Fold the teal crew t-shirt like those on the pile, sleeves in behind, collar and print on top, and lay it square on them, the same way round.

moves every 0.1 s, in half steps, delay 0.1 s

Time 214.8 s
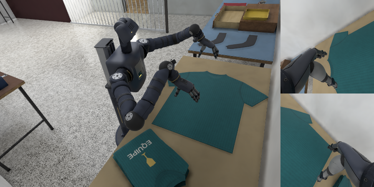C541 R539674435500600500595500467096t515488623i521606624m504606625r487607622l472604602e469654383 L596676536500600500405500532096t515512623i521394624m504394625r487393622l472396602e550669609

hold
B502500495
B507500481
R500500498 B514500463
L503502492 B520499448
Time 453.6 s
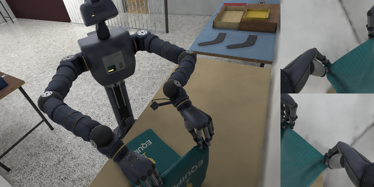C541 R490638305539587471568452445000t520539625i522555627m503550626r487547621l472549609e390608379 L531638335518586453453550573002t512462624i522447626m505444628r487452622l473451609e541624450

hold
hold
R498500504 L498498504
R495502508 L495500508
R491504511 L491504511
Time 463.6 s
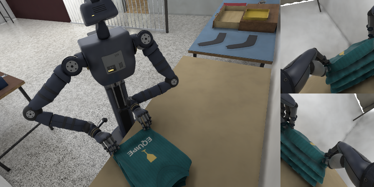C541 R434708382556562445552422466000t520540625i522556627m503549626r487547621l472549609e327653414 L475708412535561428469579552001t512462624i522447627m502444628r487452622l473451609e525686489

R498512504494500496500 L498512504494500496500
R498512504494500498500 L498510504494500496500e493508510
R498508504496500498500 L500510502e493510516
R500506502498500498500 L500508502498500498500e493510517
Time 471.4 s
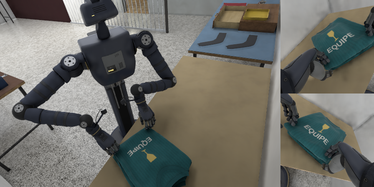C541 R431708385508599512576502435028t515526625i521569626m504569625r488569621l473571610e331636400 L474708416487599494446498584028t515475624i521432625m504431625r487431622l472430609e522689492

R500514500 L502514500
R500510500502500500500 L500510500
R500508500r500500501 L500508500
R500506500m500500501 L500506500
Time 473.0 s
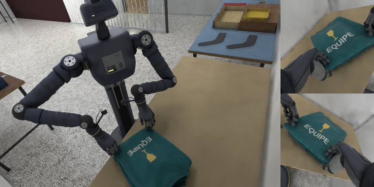C541 R431708385507599513575503434028t515525625i521569626m504569626r488569621l473571610e332635400 L474708416486599495446497584028t515475624i521432625m504432626r487431622l472430609e522689492

R500460502498500498500m500500499 L500460502496500498500
R498454502496500496500 L498452502496500498500
R498452502496500498500 L498452502496500498500
R498450502496500498500 L498452502496500498500e498490470
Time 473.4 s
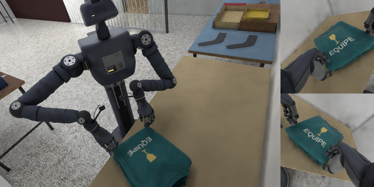C541 R431699385509599511575500434028t515525625i521569626m504569625r488569622l473571610e330632401 L474699416488599493446499584028t515475624i521432625m504432626r487431622l472430609e522688489

R500450504496500498500 L498450504496500498500
R498452504 L496450504e503482460
R498452506498500498500 L494450504498500498500e545440431
R496458506496500498500 L494456504496502498500e589384404
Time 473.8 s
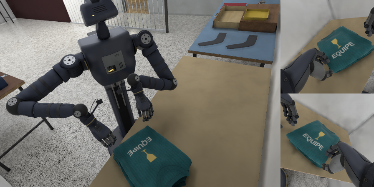C541 R430688386510599508575498434028t515525625i521569626m504569625r488569622l473571610e327628402 L473688417489599490446502584028t515475624i521432625m504432626r487431622l472430609e521685482

R498466504 L500466504498500498500e587372414
R498470502498500498500 L504474504500498498500e551404442
R498476504 L500476504e525436462
R498482506 L498482504e514456475
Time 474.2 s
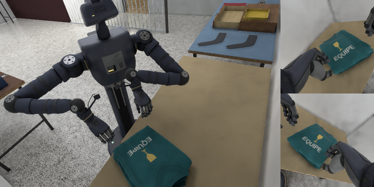C541 R430681386512599506575495434028t515525625i521569626m504569625r488569622l473571610e325626404 L473681418491599488446505584028t515475624i521432625m504432626r487431622l472430609e536663465

Le507476488
hold
L502500500500500500500
hold
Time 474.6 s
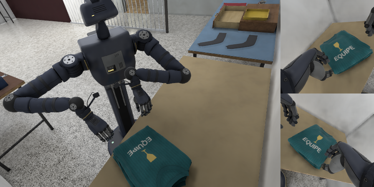C541 R430679387512599506575495434028t515525625i521569626m504569625r488569622l473571610e325625404 L473679418491599488446505584028t515475624i521432625m504432626r487431622l472430609e538657462

R500498500
R498490500e500488500 L498490500e500490500
R500476500e500472500 L500474500e500474500
R500460500e500460500 L500460500e500462500
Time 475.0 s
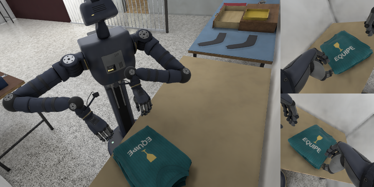C541 R429678387512599506575495434028t515525625i521569626m504569625r488569622l473571610e325624404 L473678418491599488446505584028t515475624i521432625m504432626r487431622l472430609e538656462

R500450500e500456500 L500450502e498456498
R500444502e498452500 L500446502e498452496
R500448502e500454500 L500448500e500454496
R500456500e500458500 L500456500e500458498
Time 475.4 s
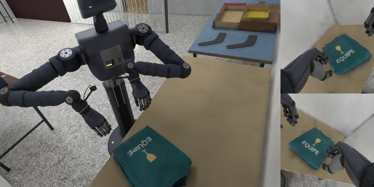C541 R429667387512599506575495434028t515525625i521569626m504569625r488569622l473571610e324614404 L473667418491599488446505584028t515475624i521432625m504432626r487431622l472430609e538647461

R500462500e500460500 L500462500e500460500
R500462500e500460500 L500462500e500460502
R500458500e500458500 L500458500e500458502
R500458500e500456500 L500458500e502456502
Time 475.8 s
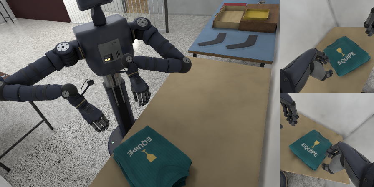C541 R429659387512599506575495434028t515525625i521569626m504569625r488569622l473571610e324605404 L473659418491599488446505584028t515475624i521432625m504432626r487431622l472430609e538638461

R500466500e500458500 L500466500e502458504
R500480500e500470500 L502480500e504472506
hold
hold
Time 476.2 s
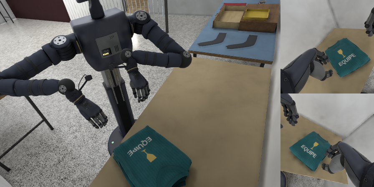C541 R429652387512599506575495434028t515525625i521569626m504569625r488569622l473571610e324597404 L473652418492599488446505584028t515475624i521432625m504432626r487431622l472430609e538630462

hold
L498498500
hold
hold
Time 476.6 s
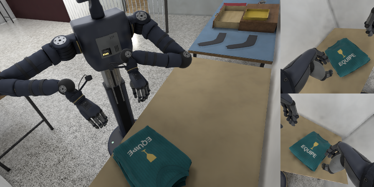C541 R429652387512599507575495434028t515525625i521569626m504569625r488569622l473571610e324597404 L473652418491599488446505584028t515475624i521432625m504432626r487431622l472430609e538630462

hold
hold
hold
hold
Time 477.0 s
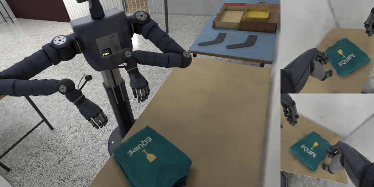C541 R429652387512599506575495434028t515525625i521569626m504569625r488569622l473571610e324597404 L473652418491599488446505584028t515475624i521432625m504432626r487431622l472430609e538630462

hold
hold
hold
hold
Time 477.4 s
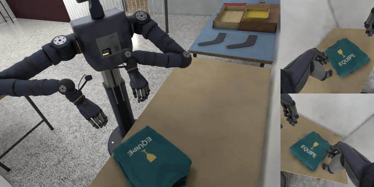C541 R429652387512599506575495434028t515525625i521569626m504569625r488569622l473571610e324597404 L473652418491599488446505584028t515475624i521432625m504432626r487431622l472430609e538630462

done
